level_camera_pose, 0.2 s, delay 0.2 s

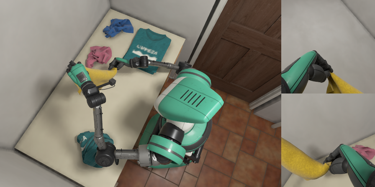R -173 1158 593, -73 36 -58, -65 -11 75, 0, tips 14 42 124, 21 50 125, 3 48 124, -12 47 122, -28 48 109. L -284 859 470, -42 61 67, 38 79 -48, 0, tips 10 -42 123, 21 -44 123, 1 -50 125, -12 -47 122, -28 -48 109. Base. Camera 2187, 2 93 35, 100 -2 0
R457789398427536442435489575000t500500500i500500500m500500500r500500500l500500500 L429715367458561567538579452000t500500500i500500500m500500500r500500500l500500500 B500500500

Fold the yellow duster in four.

R459779406439558447427484566000t506537479i498478489m502491495r500501500 L424723357464563569540577451000t510467482i498515492m503510495l500499500
